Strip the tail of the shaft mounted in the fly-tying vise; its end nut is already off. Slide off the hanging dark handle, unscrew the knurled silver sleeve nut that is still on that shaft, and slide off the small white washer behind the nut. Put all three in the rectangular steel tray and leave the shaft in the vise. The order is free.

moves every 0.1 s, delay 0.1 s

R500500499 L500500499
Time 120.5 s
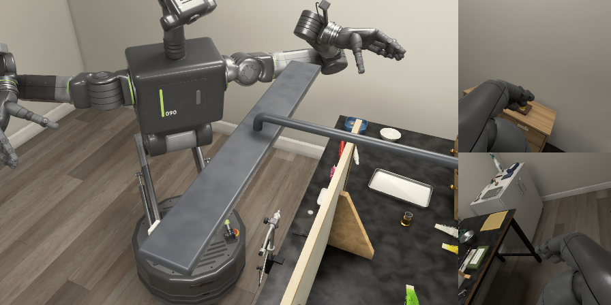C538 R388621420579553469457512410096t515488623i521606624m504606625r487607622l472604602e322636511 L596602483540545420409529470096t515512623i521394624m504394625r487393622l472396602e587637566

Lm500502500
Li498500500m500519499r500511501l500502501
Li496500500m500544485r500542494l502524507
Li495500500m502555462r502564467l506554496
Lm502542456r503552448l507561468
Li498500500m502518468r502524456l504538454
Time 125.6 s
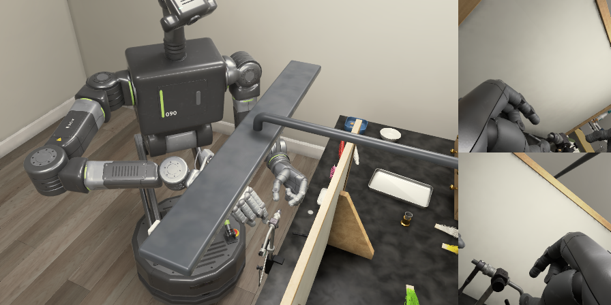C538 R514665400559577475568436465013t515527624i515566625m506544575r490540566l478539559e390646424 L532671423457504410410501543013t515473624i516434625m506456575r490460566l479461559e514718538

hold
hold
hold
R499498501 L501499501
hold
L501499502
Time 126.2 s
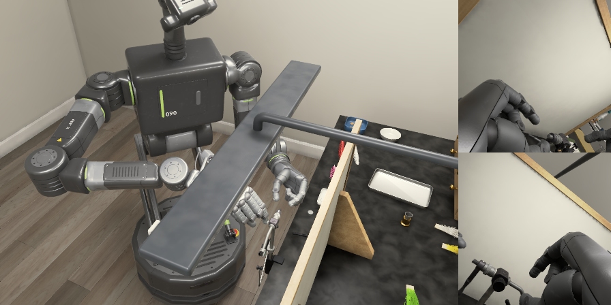C538 R513664400560576475568436464013t515527624i515566625m506544575r490540566l478539559e389646424 L532671424457504410410501543013t515473624i516434625m506456575r490460566l479461559e514718538

hold
L500499501
hold
R501500500i500499500 L499499499t500499500i500501500
R504504497t501505499i501495499m500500499e505508500 L496499493500500501500t500496499i500504499m500500499e503499494
R508509495t500502500i500499500e509514501 L493500487t500499500i500501500m500500499e506499490
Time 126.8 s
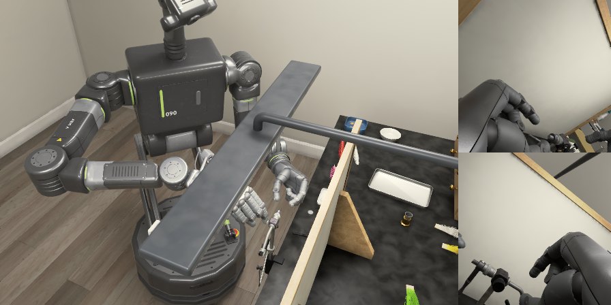C538 R514665400560576475568436464012t515527624i515565625m506544575r490540566l478539559e390647424 L532671423457504410410501543012t515473624i516434625m506457575r490460566l479461559e515718537

R510513494t500505499i500495499e511515501 L492501484t500495499i500504499e508498488
R510513495t500500501i499501500e512515501 L492501484t501490498i501509498m500500497r500500497l500500498e508498488
R509511496m500500501e511515502 L492500485t500501501i500499501m500500501r500500501l500499500e509498488
R508509498e510514502 L493499488t500499500i500501500m500500501r501500500e509498490
Re506509501 L496499493t499507502i499494502m500500502r500500502l500500501e506498494
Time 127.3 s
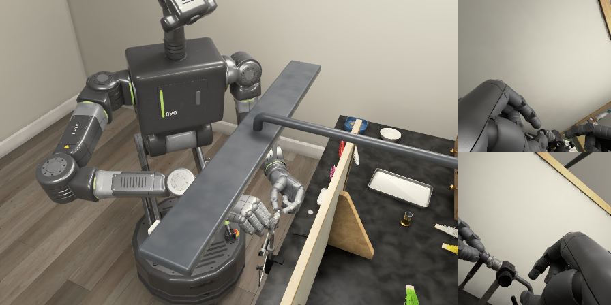C538 R518671397560576475568436464009t515530625i515563625m507544574r490540566l478539559e395655424 L529672415457504410410500543004t516467623i516439625m506457573r490460565l479461559e519717532

R502501501 Le503499497
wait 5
L499499501
hold
hold
hold
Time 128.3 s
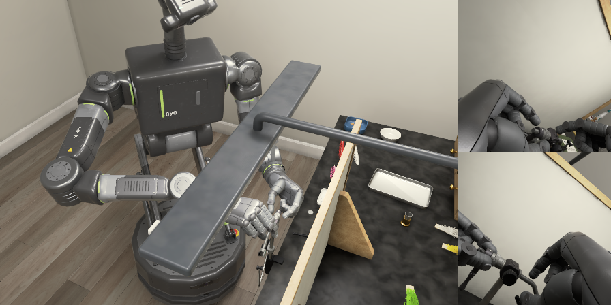C538 R519672397560576475568436464009t515530625i515564625m507544575r490540566l478539559e396656425 L528672414457504410410500543011t515472625i515435626m506457574r490460566l478461559e519717531

Rt500505500i500498501 Lt500495500i500505500
Rt500506500i500496501 Lt500493500i500506500
Rt500506500i501495500 Lt500493500i500507500
Rt500506500i501493500 Lt500494500i501507500
Rt500506500i501493500 Lt500498499i500504499
Rt500506500i501494500 Lt501492497i502509497m500500499r500500498l500500499
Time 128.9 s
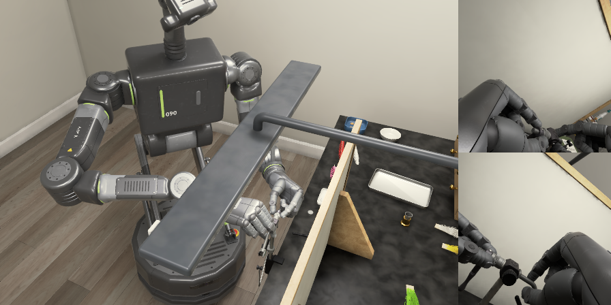C538 R519672397560576475568436464000t515537625i516557626m507544575r490540566l478539559e396656425 L528672414457504410410500543002t515466625i516441627m506457574r490460566l478461559e519717531

Rt500502499 Lt501487495i502513494m500500497r500500497l501500497
Rt500506497i501493497m500500498r500500499l501500499 Lt502485495i503515494
Rt501511496i502489496m500500497r500500497l501500497 Lt501485495i502515494m500500497r500500497
Rt501512496i502489496m500500497 Lm500500497r500500497l501499498
Rm500500497r500500497 Lm500500497l501500498
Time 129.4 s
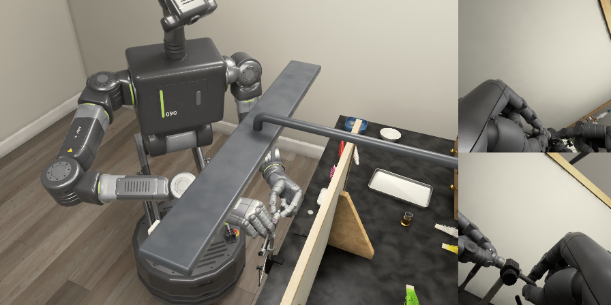C538 R519672397559577475568436464000t516539624i517554626m507544572r490540563l479539557e396656425 L528672414457504410410500543001t515465624i516442625m506456570r490460562l479461556e519717531

Rt500511496i501489496m500500497r500500497l501501498 Lt502485495m500500497r500500497l500500498
Rm500500497l501501498 Lm500500497l500500498
Rt500512496m500500497r500500497l500501498
Rm500500497r500500497l500500498 Lm500500497r500499497l500499498
Ri502488495m500500497l500500498
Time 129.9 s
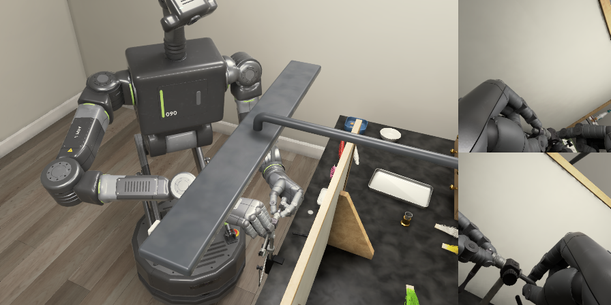C538 R519672397560576475568436464000t516540624i516553626m507544567r490540560l479540554e396656425 L528672414457504410410500543001t515465624i516442625m506456566r490460559l479460553e519717531

Rm500500497r500501497l500501498 Lm500500497l500499498
R499497501t501513495m500500497l500501498
R498496501t501514495i503487495 Lm500499498r500499499l500499499
Rm500501498r500501499l500501499
Ri502487495
